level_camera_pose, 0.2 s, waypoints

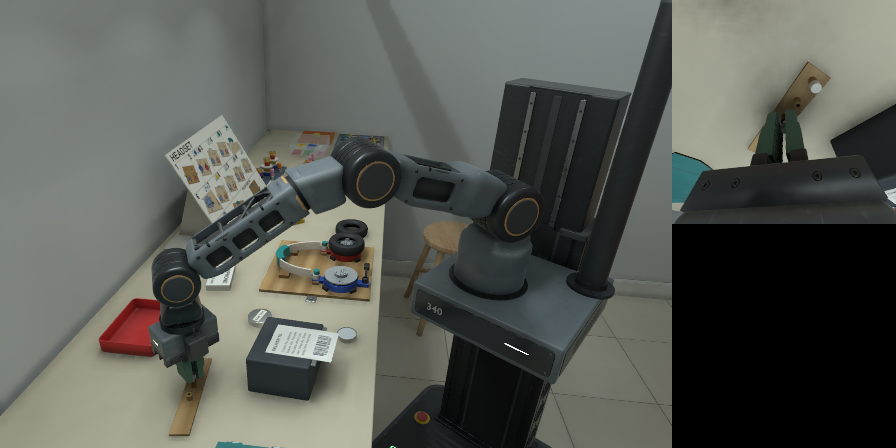R -234 589 616, 1 100 0, 72 -1 69, 8. Base. Camera 621, 1 44 90, 100 -3 0
R441647404501600500572499569008 B500500500

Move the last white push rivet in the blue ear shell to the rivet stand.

R441648404501600500572499569000
